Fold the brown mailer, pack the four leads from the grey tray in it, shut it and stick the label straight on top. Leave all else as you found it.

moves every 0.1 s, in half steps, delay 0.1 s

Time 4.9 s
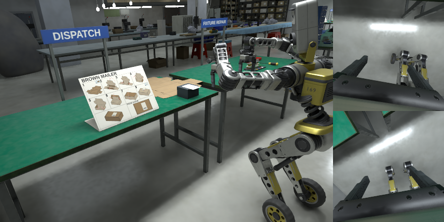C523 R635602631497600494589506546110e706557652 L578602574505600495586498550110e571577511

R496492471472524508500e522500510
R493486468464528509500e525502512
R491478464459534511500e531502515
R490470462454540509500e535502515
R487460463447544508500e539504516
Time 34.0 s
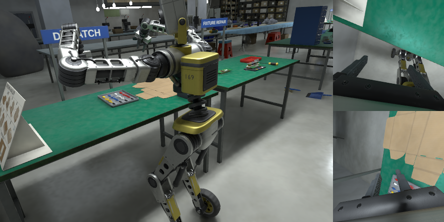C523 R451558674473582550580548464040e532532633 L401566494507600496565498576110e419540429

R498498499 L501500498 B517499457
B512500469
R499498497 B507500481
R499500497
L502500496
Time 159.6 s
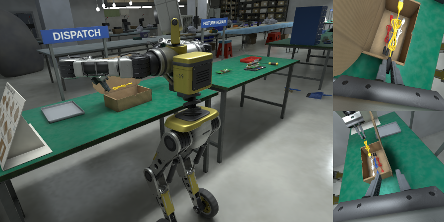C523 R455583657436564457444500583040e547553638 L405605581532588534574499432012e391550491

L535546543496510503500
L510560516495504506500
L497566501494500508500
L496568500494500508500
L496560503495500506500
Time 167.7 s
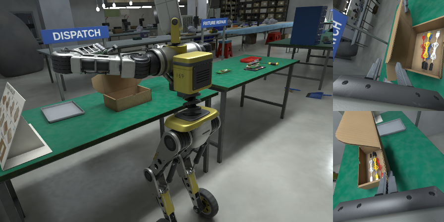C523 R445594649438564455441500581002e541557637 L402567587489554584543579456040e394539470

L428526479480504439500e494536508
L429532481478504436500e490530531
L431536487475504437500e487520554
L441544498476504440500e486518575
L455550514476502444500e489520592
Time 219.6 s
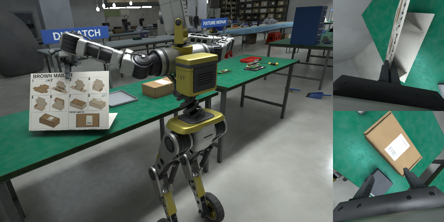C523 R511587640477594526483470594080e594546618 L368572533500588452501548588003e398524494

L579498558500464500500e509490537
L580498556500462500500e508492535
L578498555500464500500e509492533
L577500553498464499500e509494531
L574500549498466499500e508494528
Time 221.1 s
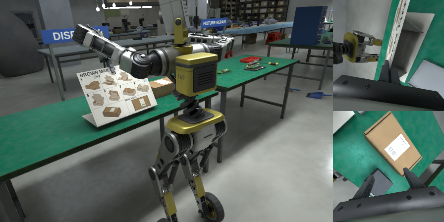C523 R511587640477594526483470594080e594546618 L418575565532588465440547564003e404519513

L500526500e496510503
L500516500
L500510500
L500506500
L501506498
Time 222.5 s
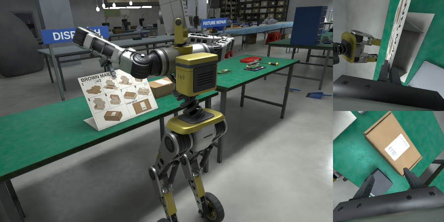C523 R511587640477594526483470594080e594546618 L418580565533588465440548564020e403521514

hold
hold
hold
L496492503
L488468512502500501500
L482444520505502504500
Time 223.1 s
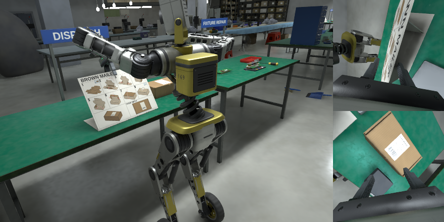C523 R511587640477594526483470594080e594546618 L417580566533588465440548564049e403521514

L476430522505502507500
L476426517509504509530
L476424508513508511500e517464493
L479426499515512514500
L481436484518516518500
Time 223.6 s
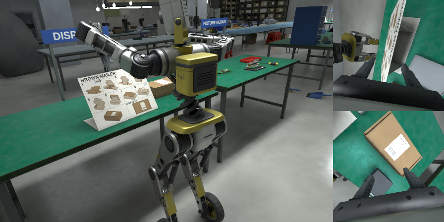C523 R511587640477594526483470594080e594546618 L411562570526592470440539570079e407514515

L483448472521518517500
L484456464522520515500
L487466463518518513500
L493482479510510507500
hold
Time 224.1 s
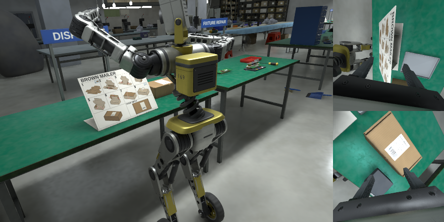C523 R511586640477594526483470594080e594546618 L407548563509599486448517584079e406508501

hold
hold
hold
hold
hold
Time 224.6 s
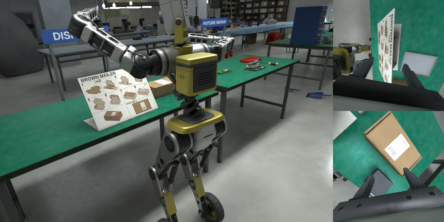C523 R511586640477594526483470594080e594546618 L406547562508599487449516585079e406508499

hold
hold
hold
hold
hold
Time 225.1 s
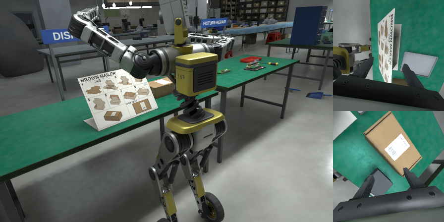C523 R511587640477594526483470594080e594546618 L406547562508599486449516585079e406508499

done
